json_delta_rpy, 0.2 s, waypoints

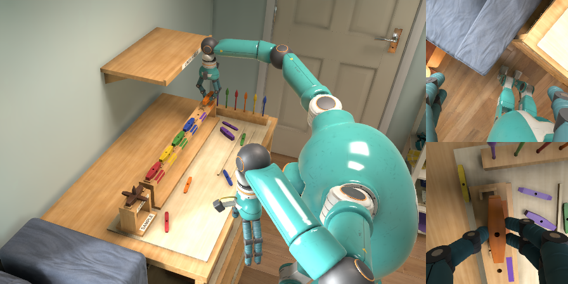R 491 -598 164, -1 -4 -100, -95 30 0, 17, tips 0 -17 145, 12 16 146, -12 17 147. L 301 300 292, 0 0 -100, 34 -94 0, 126, tips 0 75 145, 12 -74 147, -12 -74 147. Base. Camera 334 991 1063, 6 -81 -59, -99 -11 4

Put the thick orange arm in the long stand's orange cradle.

{"right": {"position": {"x": 4.8, "y": -11.5, "z": -5.3}, "rotation": {"roll": -1.0, "pitch": -0.3, "yaw": 3.3}, "grip": 0.02, "thumb": {"thumb_x": 0.0, "thumb_y": 12.3, "thumb_z": -4.3}, "index": {"index_x": 0.0, "index_y": -10.4, "index_z": -3.5}, "middle": {"middle_x": 0.0, "middle_y": -9.8, "middle_z": -3.1}}, "left": {"position": {"x": -0.2, "y": 0.2, "z": 0.1}}, "base": {"forward": -0.1, "left": -0.1, "turn_left": 0.0}}
